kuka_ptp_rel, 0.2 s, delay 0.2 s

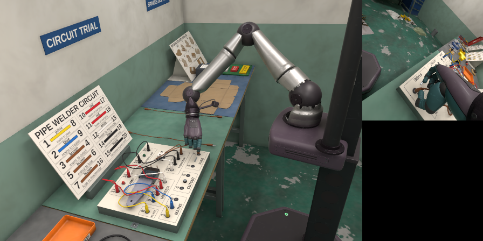R joints 24 58 50 99 -8 48 -101, 433 184 853, 0 0 -100, -50 87 0, 11, tips 18 28 107, 18 66 108, 6 43 74, -10 40 66, -21 39 60. Torso joints 679. Base. Camera -59 1083 1591, 46 -73 -50, -86 -50 -7

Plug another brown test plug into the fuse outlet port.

GRIP(2.4)
SET_index({index_x 1.2, index_y -3.7, index_z 0.3})
